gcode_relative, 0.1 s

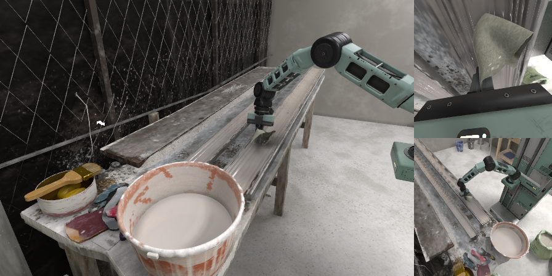R 794 -295 40, 0 28 -96, -100 0 0, 2. Camera 484 782 562, 43 -80 -42, -89 -46 -3

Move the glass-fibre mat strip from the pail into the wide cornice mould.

G91 G1 X-0.4 Y6.4 Z-1.5 A-1.5 B0.1 C0.0 S3.4
